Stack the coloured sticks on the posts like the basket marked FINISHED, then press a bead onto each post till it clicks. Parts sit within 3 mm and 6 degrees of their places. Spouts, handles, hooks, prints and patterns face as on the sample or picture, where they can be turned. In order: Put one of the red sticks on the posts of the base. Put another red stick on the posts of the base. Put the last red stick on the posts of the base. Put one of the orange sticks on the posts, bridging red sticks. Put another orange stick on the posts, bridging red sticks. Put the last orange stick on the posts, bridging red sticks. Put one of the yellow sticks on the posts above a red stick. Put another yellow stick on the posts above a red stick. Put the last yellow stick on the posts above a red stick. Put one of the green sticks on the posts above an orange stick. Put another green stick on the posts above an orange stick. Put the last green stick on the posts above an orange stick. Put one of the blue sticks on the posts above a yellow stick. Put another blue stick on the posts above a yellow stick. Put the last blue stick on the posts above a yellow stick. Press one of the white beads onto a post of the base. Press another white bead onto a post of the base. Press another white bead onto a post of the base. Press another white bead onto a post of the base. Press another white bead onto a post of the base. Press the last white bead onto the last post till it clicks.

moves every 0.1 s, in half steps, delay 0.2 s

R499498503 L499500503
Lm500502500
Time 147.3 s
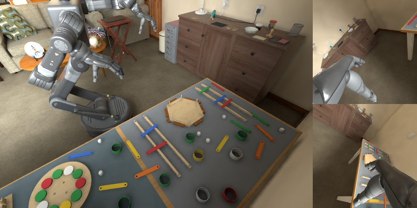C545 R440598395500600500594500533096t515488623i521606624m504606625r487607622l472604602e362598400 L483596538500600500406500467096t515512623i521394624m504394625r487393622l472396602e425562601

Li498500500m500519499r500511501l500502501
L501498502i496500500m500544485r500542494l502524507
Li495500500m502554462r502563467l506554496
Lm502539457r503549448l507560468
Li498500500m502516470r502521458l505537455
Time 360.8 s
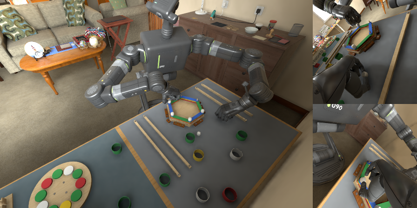C545 R514645402500600500579500562007t518531606i518562608m506543574r490540565l479539559e424619389 L586659379500600500600500497004t517468606i518440608m507457567r490460559l479460554e633608448

Rt500502500i501495500
R499502503t500502500i501495500
Rt500502500i501495500 Lm500499499r499499499l500499499
R498504501t500503500i500495500
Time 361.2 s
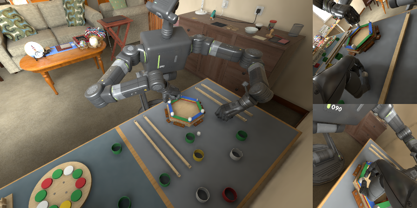C545 R514645403500600500579500562000t518535607i519556608m506543574r490540566l479539560e424619389 L586659379500600500600500497004t517468606i518440608m507456564r490459557l479459552e633608448

R498504501t500503500
R498508501t500503500 Lm500499499r500499499
R499510503t500504500
R501514502t500504500
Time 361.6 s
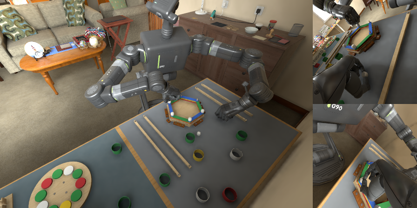C545 R514646403500600500579500562000t518538606i519551607m506543574r490540566l479539560e424620389 L586659379500600500600500497005t517468606i518440608m507455563r490458556l478458551e633608448

R500522500
R498528501
R498528501t500503501i500499501
R498530501t500502502
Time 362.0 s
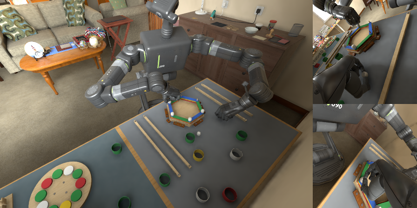C545 R515647402500600500579500561000t517540605i519552606m506543574r490540566l479539560e424621389 L586659379500600500600500497005t517468606i518440608m507455562r490458556l478458551e633608448

hold
Rt500501502
hold
Rt500501502
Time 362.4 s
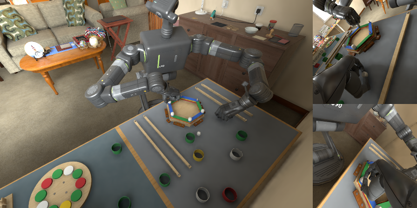C545 R515647402501600500579499561000t517539604i520552605m506543574r490540566l479539560e424621389 L586659379500600500600500497005t517468606i518440608m507455562r490458556l478458551e633609447

Rt500497502i499502502
Rt501500501i500500501m500500499r500500498l500500499
Rt500502501i500498501m500500497r500500497l500500497
Rt500503502i500497502r500500497l501500497 L500496500
R497522502m500500497r500500497
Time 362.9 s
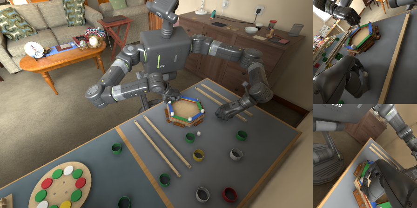C545 R515648402500600500579500561000t518538602i520552603m507544572r490540564l479539558e424621389 L586659379500600500600500497005t517468606i518440608m507455562r490458556l478458551e633609447

Rm500500497r500500497l501501498
Rm500500497r500500497l500500498
hold
R497514502i500499502m500500497r500500497l500500498 L500494500
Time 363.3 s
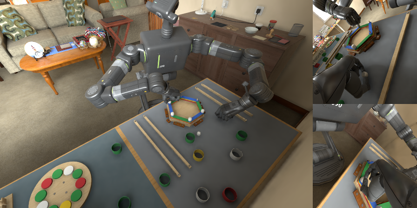C545 R515648403500600500579500561000t518538602i520552603m507544569r490540561l479540555e424621389 L586659379500600500600500497005t517468606i518440608m507455562r490458556l478458551e633609447

R497500502 L500488500
R503480491500502500500m500500497r500501497l500501498 L498480501
R517458472500510500500e517474486 L498476504
R537448447500522500500t501500500i500501500r500501500 L491472511500494500500
R553460424498532501500t500494501i499507501m500500503r500499502l500500502 L478470522500486500500
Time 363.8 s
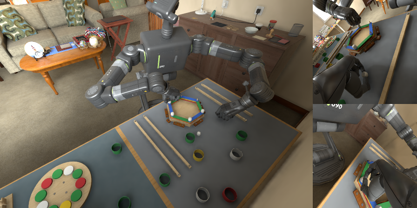C545 R515646401500600500580500561000t518540604i520552606m507544565r490540558l479540553e425619388 L586657379500600500600500496005t517468606i518440608m507455562r490458556l478458551e633608448

R564480408500540500500t500487502i498515502m500499507r500499506l500499504 L462466533500476500500
R565494399500542500500t499486502i498515502m500499508l501498504 L449464543500468500500
R567502398499542498500m499500506l501498503e554490481 L440462551500462500500e526474543
R567510398497542499500i499504500r500500502l501499502e556490482 L437466556500460500500e522470541
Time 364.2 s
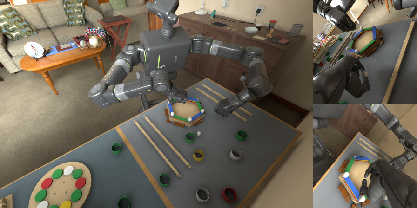C545 R527639384499600501592500539011t517529606i518565608m507543571r490540562l479539556e434616384 L580650384500600500599500510005t517468606i518440608m507455562r490458556l478458551e637605453

R565518399497542499500m500501501r500500502l500500502e559494485 L435468557500460500500
R565524402497542499500e562500488 L435470557501458502500
R557532412499536498500r500500502e558504490 L434472556501458502500
R546536429497530499500r500501501l500501501 L435476555501460502500
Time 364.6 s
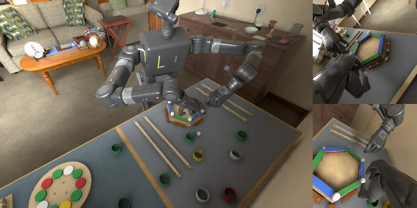C545 R538642367499600501599501516017t517525607i517569608m506543574r491540565l479538558e445614381 L570645393501600499594500533005t518468606i518440608m507455562r490458556l478458551e640598461

R532536450497520499500 L440482551501464502500
R517528475497512499500 L451490542501470502500
R506518491 L467500529500478500500
R501508497499502498500 L481510515500488500500
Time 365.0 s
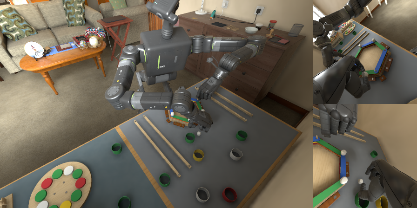C545 R547648354499600500600501498017t517525607i517569608m506544574r491540566l479539559e453616380 L558641403500600500583500555005t518468606i518440608m507455562r490458556l478458551e641593462

L494512506
hold
R499498503
L498498501
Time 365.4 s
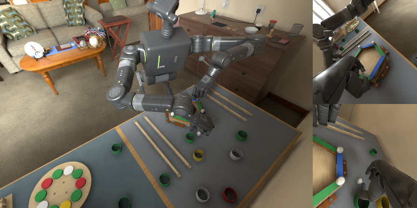C545 R547650353500600500600500497017t517525607i517569608m506544574r491540566l479539560e453616380 L555643406500600500579500562005t518468606i518440608m507455562r490458556l478458551e640593462

hold
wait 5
L497500502
hold
hold
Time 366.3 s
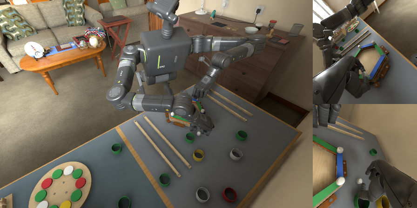C545 R547650353500600500600500497017t517525607i517569608m506544574r491540566l479539560e453616380 L555643406500600500579500561005t518468606i518440608m507455562r490458556l478458551e640593462

hold
R498512501 L500506500496500498500
R497526502 L500516500493500497500
R497536502 L498522501
R498534501 L499522503497500499500
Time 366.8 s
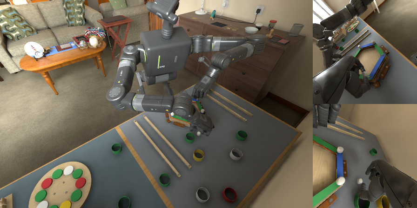C545 R547653353500600500600500497017t517525607i517569608m506544574r491540566l479539560e452618380 L555645405501600497579501561005t518468606i518440608m507455562r490458556l478458551e640594462

R499528503 L499518503
R499522503 L498514501
R499510503 L498508501
R498504501
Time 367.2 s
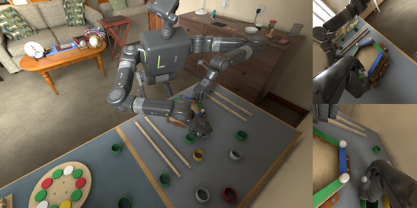C545 R547658353500600500600500497017t517524607i517569608m506544574r491540566l479539560e452621381 L555648406501600497579501561005t518468606i518440608m507455562r490458556l478458551e641596462

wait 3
L498498501
Rt501505500i501495500 L498500501
L498504501
Rt500504500i500495500 L498506501t500498499i501504498
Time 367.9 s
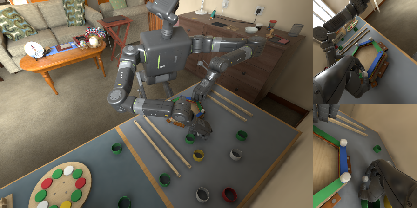C545 R547659353500600500600500497016t517526607i517568608m506544574r491540566l479539560e452621381 L555649405501600497579501561005t518468606i518440608m507455562r490458556l478458551e641596462

Ri500495500 Lt500499500i500501500
Rt500501500i501495500 Lt500501500i500499500
Rt500502500i501495500 Lt500502500i500498500
Rt500503500i501495500 Lt500503501i500498500
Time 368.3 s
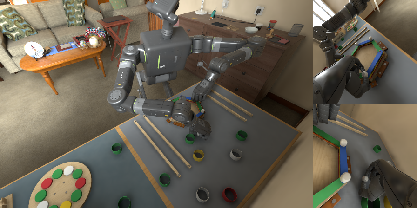C545 R547659353500600500600500497008t518530607i518562608m506544574r491540566l479539560e452621381 L555650406501600496579501561006t518468607i518439608m507455562r490458556l478458551e641597462

Rt500501499i500499499 Lt500503501i500497500
Rt500503498i500497498m500500498r500500498l500500498 Lt500503500
Rt501505497i501495497m500500497r500500497 Lt500501499i499497500m500501504r500502502l500501501
Ri501495497m500500497l501500497 Lm500501506r500502506l500500503
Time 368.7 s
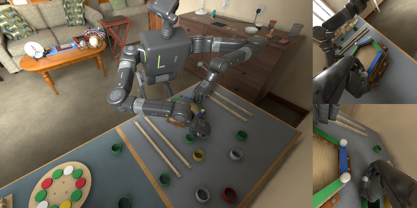C545 R547659353500600500600500497006t517531606i518560608m506544574r491541565l479539559e452621381 L555650405501600497579501561011t518472607i518436608m507455562r490458556l478458551e641597462

Rt500506498i501493497m500500497r499500497 Lm500500506l500501503
Rm500500497r499500497l501501498 L498494501m499500506l501503504
Rm500500497r500500497l500500498 L498486501m499501505r500500502l501502505
Rt501505497m500500497r500500497l500500498 L497478502501500502500m500501504r500500502e498484501
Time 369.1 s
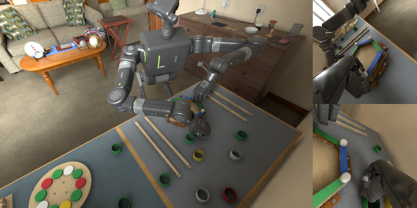C545 R547659353500600500600500497005t517532607i518560608m507544569r490540561l479540556e452621381 L555650405501600497579501561012t518472607i517434608m506456570r490460562l478460555e641597462

L498474504503500501500m500500502r500500502
Rm500500497r500501497l500501498 L498476504t500495500i501505500m500500502r500500503l500500502
L499484503503500501500m500500501l500500501
Rm500500497l500501498 L498492501503500501500i501506500
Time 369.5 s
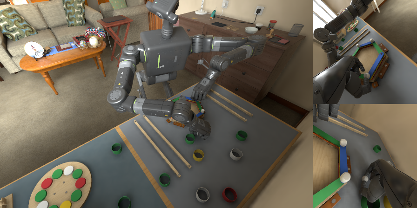C545 R547659353500600500600500497005t518532606i518560608m507544566r490541558l479540553e452621381 L555646406501600498579501561010t518471607i517435608m506457574r490460565l479461559e640594462

L498498501503500501500t500498500i501506500
Rm500501498r500501499l500501499 L497500502503500501500i500506500
L498502501t500498500i500506500
L498502501t500497500i501506500
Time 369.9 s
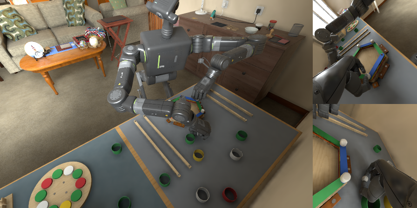C545 R547659353500600500600500497005t518532606i518560608m507544563r490542556l478541551e452621381 L555645406500600500579500562001t518466607i519444608m506457574r490460566l479461560e640594462

Rr499501499 L499502503t500497500i501505499
L499504503t500496500
L499508503
L498512501t500496500
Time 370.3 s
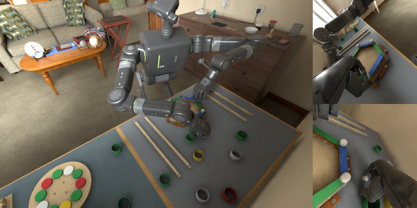C545 R547659353500600500600500497005t518532606i518560608m507545562r490543556l478542551e452621381 L555646406500600500579500562000t518463607i520449608m506457574r490460566l479461560e640594462

L498518501t500496500
L498524501
L498530501
L498532501
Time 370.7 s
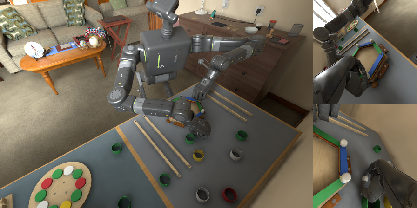C545 R547659353500600500600500497005t518532606i518560608m507545562r490543556l478542551e452621381 L555647406499600499579501562000t517462605i520449607m506457574r490460566l479461560e640595462

Lt500498502
L499498498500500500500t500501502
Lt500500501i499499501m500500499r500500499l500500499
Li500500501m500500497r500500497l500500498
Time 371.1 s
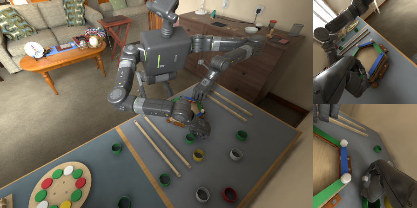C545 R547659353500600500600500497005t518532606i518560608m507545562r490543556l478542551e452621381 L555647406499600499579501562000t517463605i520449607m506457574r490460566l479461560e641595462

Lt500498500i500501500l501500497
Lm500500497r500500497
L497504502502500499500t500495499i500503499m500500497l501499498
L497510502503500498500t501494498i501504498m500500497r500500497l500500498
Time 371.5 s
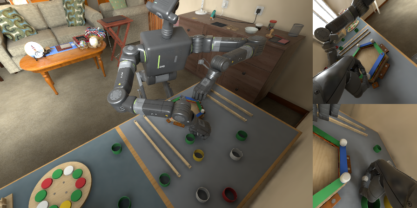C545 R547659353500600500600500497005t518532606i518560608m507545562r490543556l478542551e452621381 L555646405499600498579502562000t517463605i519450607m506456571r490460562l479461557e641595462

L497516502t501494498i501504498m500500497l500500498
R498500501 L497520502m500500497r500500497l500499498
L497524502m500500497r500499497l501499498
L497526502m500500497l500499498
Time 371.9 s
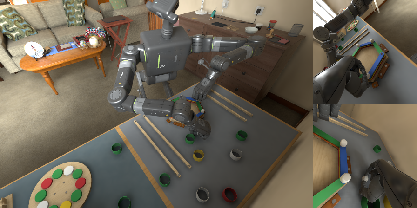C545 R547659353500600500600500497005t518532606i518560608m507545562r490543556l478542551e452621381 L555647406500600499579501562000t517462604i520451605m506456567r490460560l479460554e640595461

L497526502r500499498l500499498
L497498499500500500500m500499498
hold
L497500499m500499499r499499499l500499499
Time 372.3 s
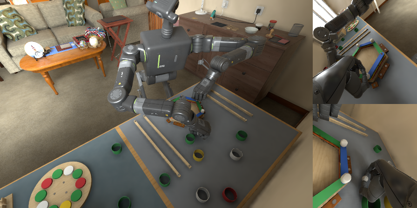C545 R547659353500600500600500497005t518532606i518560608m507545562r490543556l478542551e452621381 L555647405499600499579501562000t517463604i520451605m506456564r490459557l479459552e640596461

Lt501494498i500504498
Lr500499499
Lt501495499i501503499r500499499
L499498503502500499500t501497500i501502500m500500499r500499499
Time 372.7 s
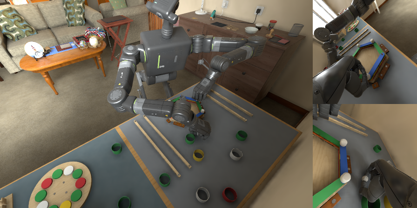C545 R547659353500600500600500497005t518532606i518560608m507545562r490543556l478542551e452621381 L554647405499600499579502562000t517461605i520451606m506455563r490458556l478458551e640596461

L501494504503500498500t501498500i500500501m500500501r500499501l500501501
Lt500502501i499497501m500501502r500501502
Lt500507501i499490501m500501507r500502506l501503503
Lt500510502i498485501m500501509r500503506l501502507
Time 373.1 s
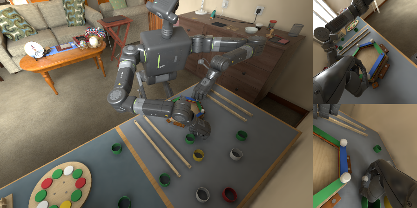C545 R547659353500600500600500497005t518532606i518560608m507545562r490543556l478542551e452621381 L555646405500600500579500562000t517462606i520449607m506455564r490457557l478459552e640595461

Lt500510501i498487500m500501508r500501507
L498498501t500506500m500500505
Lr500500502l500500502
Lr500500501
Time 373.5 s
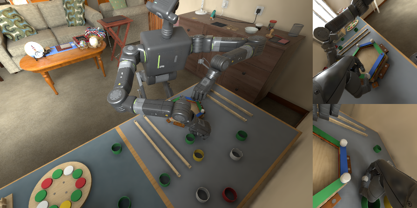C545 R547659353500600500600500497005t518532606i518560608m507545562r490543556l478542551e452621381 L555646406500600500579500562013t517473607i518434608m507457574r490460565l479461559e640595461

Lr500500501
L498502504
L499506506
Rt499505498i501492496 L499510506
L499512503
L498512501
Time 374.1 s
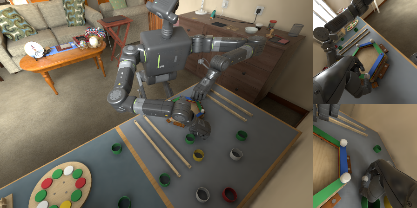C545 R547659353500600500600500497005t518532606i518560608m507545562r490543556l478542551e452621381 L555647406500600500579500562013t517473607i518433608m507457574r490460566l478461559e641596461

L498508501
L498504501
hold
hold
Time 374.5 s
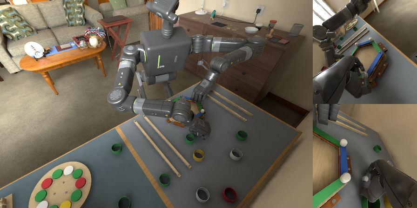C545 R547659353500600500600500497005t517532607i518560608m507545562r490543556l478542551e452621381 L555649406500600500579500562013t517473607i518433608m507457574r490460566l478461559e641597461

Lt500498500i500502500
Lt500495500i500505500
hold
Li501505500
Lt500502500i501505500
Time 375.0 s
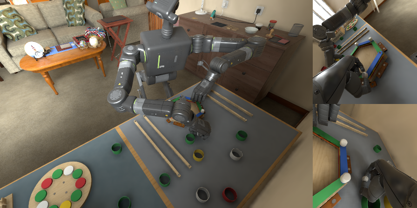C545 R547659353500600500600500497005t517532607i518560608m507545562r490543556l478542551e452621381 L555649406500600500579500562009t517470607i518437608m507457574r490460566l478461559e641597461

Li501505500
Lt500500499i500501499m500500499r500500499
Lm500500498r500500498l500500498
Lm500500497
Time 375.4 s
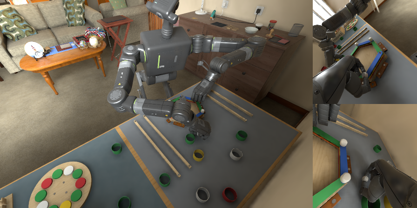C545 R547659353500600500600500497005t517532607i518560608m507545562r490543556l478542551e452621381 L555649406500600500579500562007t517471607i518441608m507457574r490460566l478461559e640597461

Lt500498499i500502499r500500498
Lm500500498l501500499
Lt500499500
Lr500499499
